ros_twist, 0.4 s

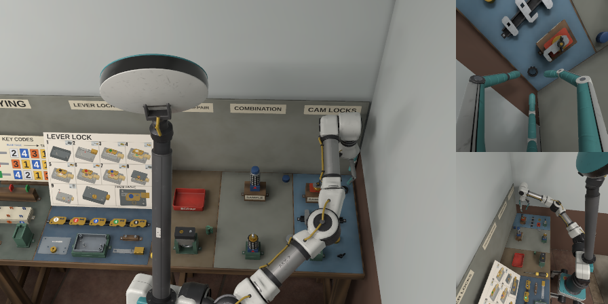R 782 -495 117, 8 -6 -100, 87 50 3, 59, tips 0 -36 200, 31 18 200, -31 18 200. Base. Camera -536 -409 1668, 64 18 -74, 23 -97 -3

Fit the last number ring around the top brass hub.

twist: {linear: {x: 0.007, y: -0.011, z: -0.165}, angular: {x: 0.06, y: 0.12, z: 0.01}}
gripper: {position: 0.060}
thumb: {thumb_x: 0.000, thumb_y: 0.000, thumb_z: 0.000}
index: {index_x: 0.000, index_y: 0.000, index_z: 0.000}
middle: {middle_x: 0.000, middle_y: 0.000, middle_z: 0.000}
cmd_vel: {linear: {x: 0.000, y: 0.000}, angular: {z: 0.000}}
